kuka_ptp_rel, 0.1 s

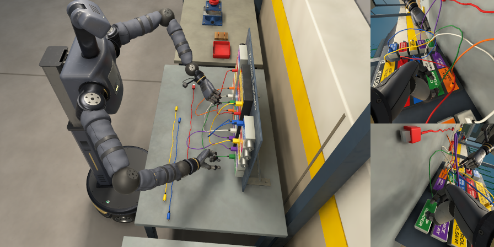R joints 68 61 -110 96 -84 -16 83, 597 -266 76, 90 -8 -44, 6 100 -6, 13, tips 15 27 124, 15 66 125, 6 44 74, -10 40 66, -21 39 59. L joints 93 38 -125 100 -18 -17 48, 628 83 154, 82 -2 -58, 2 100 -1, 14, tips 15 -27 124, 15 -67 125, 7 -43 74, -10 -40 66, -21 -39 59. Torso joints 743. Base. Camera 435 -960 1260, 0 62 -78, 100 -1 0

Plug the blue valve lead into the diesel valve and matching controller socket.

R: PTP_REL {A1 -0.17, A2 0.41, A3 -0.58, A4 1.14, A5 6.12, A6 -1.79, A7 -5.44}
R: GRIP(12.8)
L: PTP_REL {A1 0.02, A2 -0.55, A3 -0.68, A4 1.22, A5 1.24, A6 -3.25, A7 -0.06}
L: GRIP(8.9)
L: SET_index({index_x 0.1, index_y 1.6, index_z 0.0})
SET_torso({t1 1.5})
